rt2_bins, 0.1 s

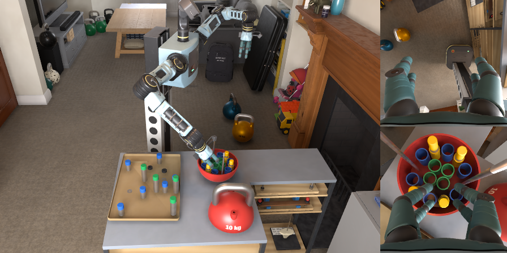R 351 -463 125, 31 40 -86, 79 -61 0, 38, tips 19 -27 131, 19 27 131, -19 27 131, -19 -27 131. L 367 271 426, 0 0 -100, 0 -100 0, 112, tips 19 66 131, 19 -66 131, -19 -66 131, -19 66 131. Base. Camera 601 -1674 1158, -24 80 -56, 95 30 2

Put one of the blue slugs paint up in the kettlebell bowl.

0 116 122 131 127 128 148 168 128 128 128 128 128 128 128 128 128 128 128 128 128 128 128 128 128 128 0 128 128 128 128 128 128 128 128 128 128 128 128 128 128 128
